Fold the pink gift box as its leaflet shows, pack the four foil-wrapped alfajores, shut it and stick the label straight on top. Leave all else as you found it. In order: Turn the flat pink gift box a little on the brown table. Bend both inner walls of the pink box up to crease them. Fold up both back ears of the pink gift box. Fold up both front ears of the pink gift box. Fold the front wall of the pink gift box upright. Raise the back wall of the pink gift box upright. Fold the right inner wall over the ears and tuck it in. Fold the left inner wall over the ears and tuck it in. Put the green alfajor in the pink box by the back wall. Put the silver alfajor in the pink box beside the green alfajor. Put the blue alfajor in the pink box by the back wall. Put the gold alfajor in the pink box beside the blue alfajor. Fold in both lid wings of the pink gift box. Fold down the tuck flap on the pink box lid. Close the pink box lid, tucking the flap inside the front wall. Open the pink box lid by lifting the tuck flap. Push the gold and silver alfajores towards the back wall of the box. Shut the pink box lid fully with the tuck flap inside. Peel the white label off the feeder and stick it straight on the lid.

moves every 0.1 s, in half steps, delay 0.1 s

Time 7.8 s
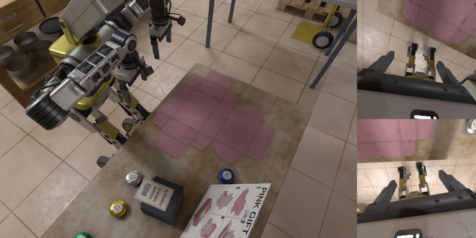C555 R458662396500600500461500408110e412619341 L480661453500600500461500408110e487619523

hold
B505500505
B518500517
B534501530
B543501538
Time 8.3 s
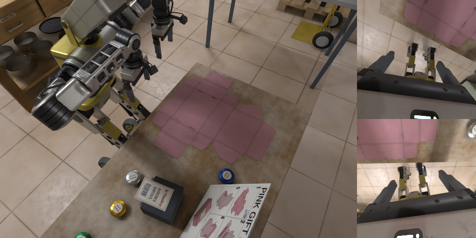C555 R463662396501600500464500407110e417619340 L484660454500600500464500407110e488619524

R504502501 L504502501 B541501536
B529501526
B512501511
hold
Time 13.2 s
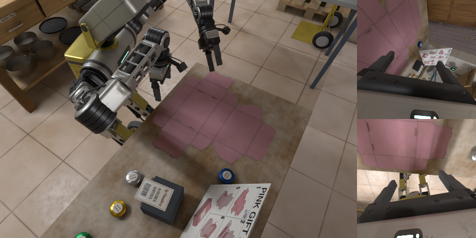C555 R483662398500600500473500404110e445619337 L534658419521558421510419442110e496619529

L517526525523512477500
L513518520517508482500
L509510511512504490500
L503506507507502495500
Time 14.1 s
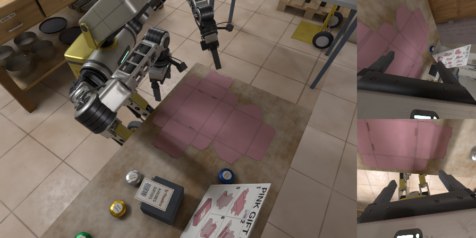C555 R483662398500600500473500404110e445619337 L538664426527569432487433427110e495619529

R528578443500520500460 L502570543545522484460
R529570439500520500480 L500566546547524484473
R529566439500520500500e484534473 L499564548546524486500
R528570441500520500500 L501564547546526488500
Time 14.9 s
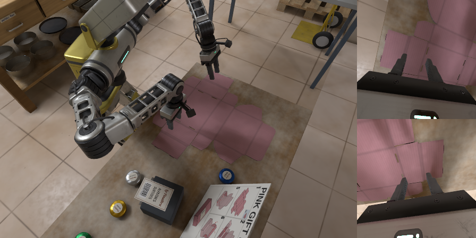C555 R493691377500600500449500414050e441635327 L539690442525593472452487413050e500620521

R500526498 L500526502
hold
L500500500500500500500
hold
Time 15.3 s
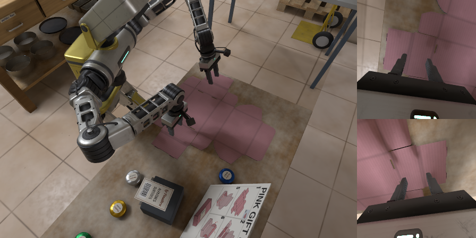C555 R493700375500600500445500416050e441638326 L539699444526595482445499416050e503624519

R502502500 L500502500
R502518500 L500518500
R500536502 L498538500
R500546502 L498548502e514528500
R500546500 L498546502e516534504
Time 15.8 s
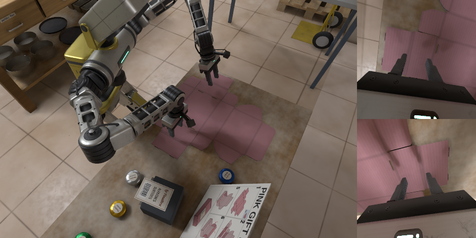C555 R494702375500600500445500416050e442640326 L539702444526595482445499416050e504625518

R500534500500502500500 L500534500e512526502
R500522500 L504520499e508516497
L504508499
R500504500
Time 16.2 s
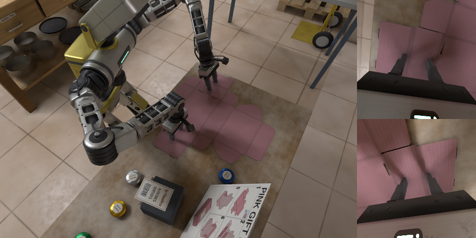C555 R494711375500600500445500417050e443642326 L539710444526595482445499416050e507631518

hold
hold
R512504498 L501506506
R527506496 L500506514
R545506494 L499508524
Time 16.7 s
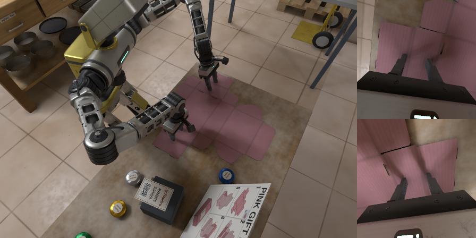C555 R495711375500600500445500417050e444642326 L539710444526595482445499416050e507631518

R555506494 L496508528
R557506494500500500500 L494508527
R553506495 L494508525e494512527
R551506497 L496508526e494516529
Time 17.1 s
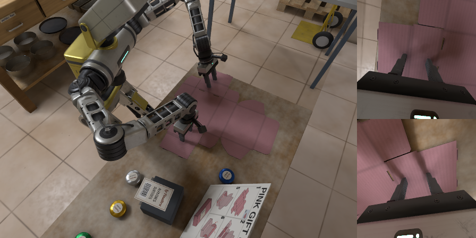C555 R505711374500600500445500416050e450643329 L538710449527595482445499417050e505631523

R551506499 L494508525e494518527
R551506499 L495508523
R550506501e533498527 L493508521
R550506501 L493508521
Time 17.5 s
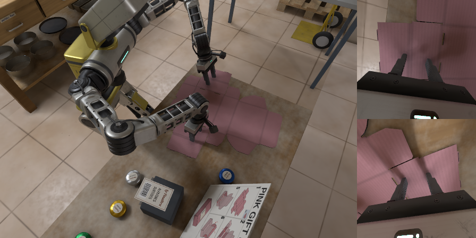C555 R516711374500600500445500417050e456644334 L537710454527595482445499417050e504634528

R552506503 L493508521
R550506505 L493508519
R551506507 L494508517
R551506507 L493508519
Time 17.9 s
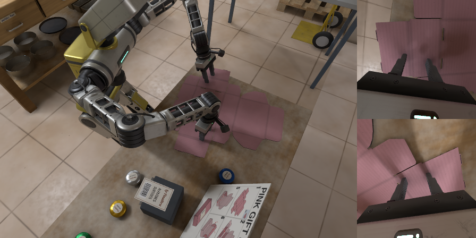C555 R526711375500600500445500416050e463644340 L536710457527595482445500417050e502634532

R547506509 L494508517
R531506506 L494508511
R514506502
L497508504
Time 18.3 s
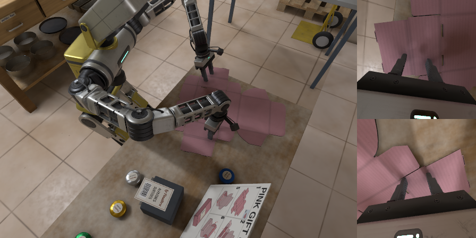C555 R534711377500600500445500416050e469646346 L535710459527595482445500417050e501635534

hold
R500502498 L497504504
R502482498 L497484504
R500458498 L497466504
R491432493500496500500 L500468500
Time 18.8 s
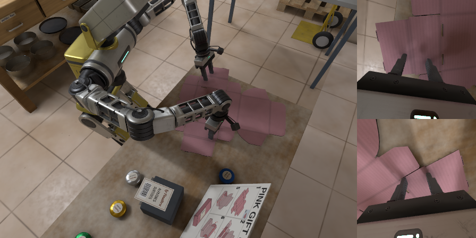C555 R534709376500600500445500417050e469645346 L535708460526595482445499416050e500634535

R480422481500490500500 L500486500
R467432465500488500500
R454444453500488500500
R449448448500486500500
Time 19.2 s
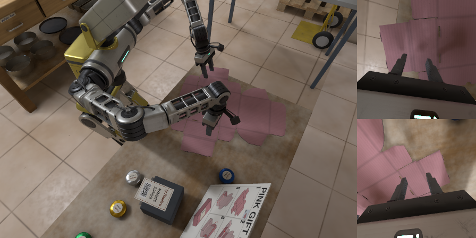C555 R529694371500600500450500413050e464639343 L535705460526595482445499416050e499633536

R452450451500486500500e449478462
R463460462500490502500e459480476
R475470474500494502500
R488484488
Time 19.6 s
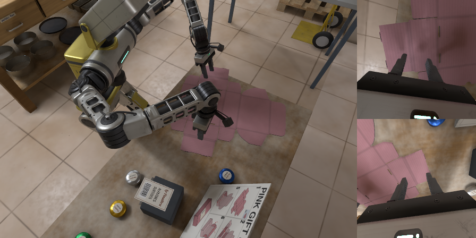C555 R520684362500600500458500409050e453635335 L535705460526595482445499416050e499633536

hold
hold
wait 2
R500500500
R500492500e500490500 L500492500e500488500
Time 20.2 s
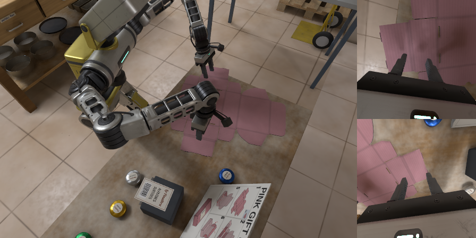C555 R519683361500600500459500409050e452634334 L535705460526595482445499416050e499633536

R500476500e500476500 L500476500e500472500
R500460500e500462500 L500460500e500460500
R500450500e500456500 L500450500e498456502
R500448500e500454502 L500448500e498456502
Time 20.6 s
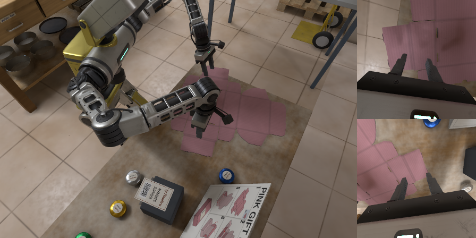C555 R519678361500600500459500409050e452629334 L535700460526595482445499416050e499628536

R500456500e500458500 L500456500e500458500
R500458500e500458500 L500458500e500458500
R500460500e500458500 L500460500e500458500
R500462500e500460500 L500462500e500460500
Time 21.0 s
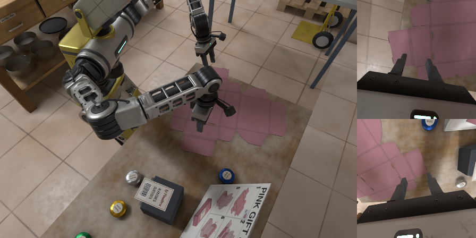C555 R519668361500600500459500409050e452620334 L535690460526595482445499416050e499619536

R500474500e500466498 L500474500e502464498
R500488500e500480498 L500488500e502478498
hold
hold
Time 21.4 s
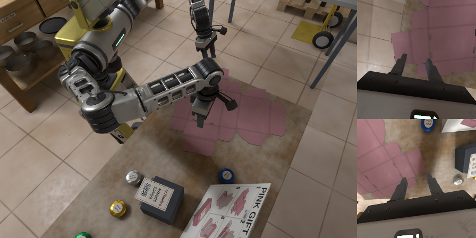C555 R519662361500600500459500409050e452613334 L535684460526595482445499416050e499612535

hold
R500498500
R500506498500498500460 L503502507500498502460
R494546485500494500460 L518520531505490511460
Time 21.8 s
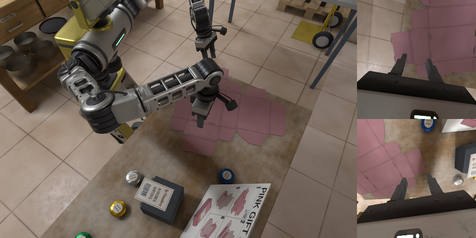C555 R518662361500600500459500409050e452613334 L535684460526595482445499416050e499612535

R484588469500490500468 L532536557507480519460
R480606459500486500500 L541538570509476523486
R478606456500486500500 L542534575511476524500e504534513
R481606463500486500500 L540540572513476522500
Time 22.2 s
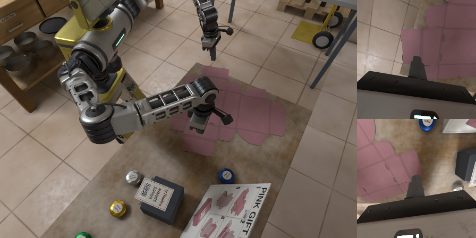C555 R516677355500600500465500406000e449620329 L541690470516598489456497410000e500616537

R486606472500488498500 L536548562513476520500
R490588482500492500500e497530493 L523548538510482516500
R495560491500494500500 L508542515507488509500
R500530498 L501526506
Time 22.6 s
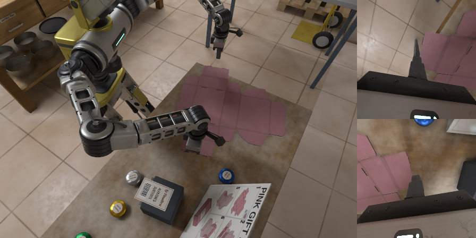C555 R512699349500600500473500404000e446629326 L548699482502600499472499404000e503622536

R500510500 L500508502500498500500
L500500500
hold
hold
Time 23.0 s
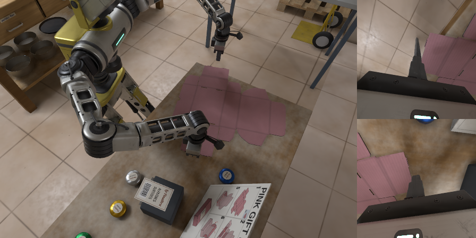C555 R512703349500600500475500403000e446630326 L548703483500600500474500403000e503623535

hold
R500530500 L500530498
R498556502 L500558498e511534491
R498550500 L500550498e509536495
R502524502 L500522498500500500500
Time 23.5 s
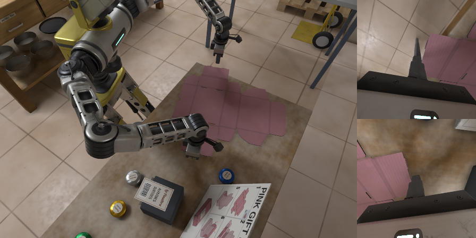C555 R512709349500600500475500403000e447633326 L548709483500600500474500403000e505627534

R502506512 L495506489
R505500521 L495500479
R506490517 L496490483
R503480508 L497480492
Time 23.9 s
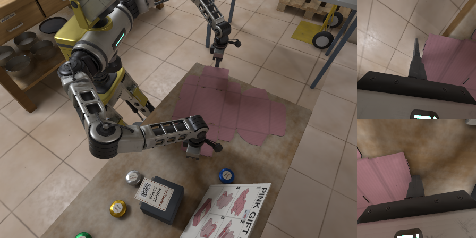C555 R513712351500600500475500403000e449634327 L547712481500600500474500403000e506629532

R502470512 L497470490
R504466515500500500500 L496464485500502500500
R505462519490500503500 L495462481510502497500
R507462523477500507500 L495462477523500493500
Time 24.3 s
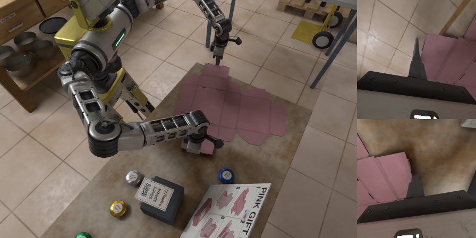C555 R513707352500600498474498403000e449632327 L547707480500600502474502403000e505627532

R506464529471500508500 L494464471529500492500
R508464531469498508500e550464545 L493464467531500492500
R509468536469498508500 L491468462532502490500
R511474538469500508500 L489474462532502490500
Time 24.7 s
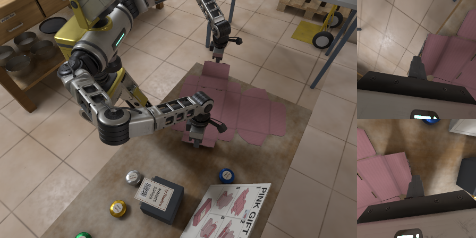C555 R514698356494597477475476406000e457625334 L546698476506597523475524406000e509620521

R511478540467500507500 L489480460532500490500
R513480536473500508500 L493482463527500494500
R525472510502500500500 L517472478500502502500
R539464481531500492500 L543464496469500508500
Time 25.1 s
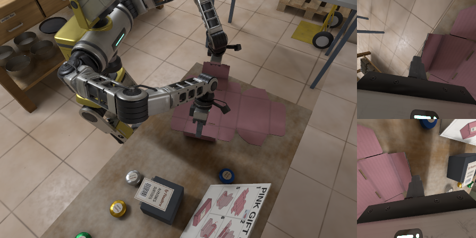C555 R516693364488588455477453415000e469621347 L544693468512588545477547415000e512616504

R562474476546500486500 L566474491452500511500e495506548
R583500487548500487500 L579500473450500513500
R588528494546500488500 L578528461456500512500
R578546503538498489500 L566546459462500509500
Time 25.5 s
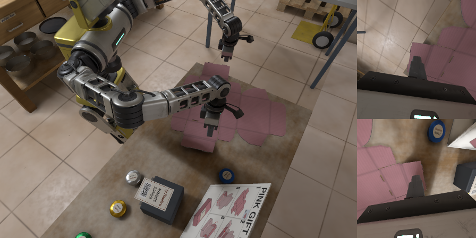C555 R529689360495598482474481405000e466623343 L557689465505598518474519405000e511619510

R555564512523498493500 L542566461477500505500
R532574519 L519576468
R514554514500500498500 L505554480
hold
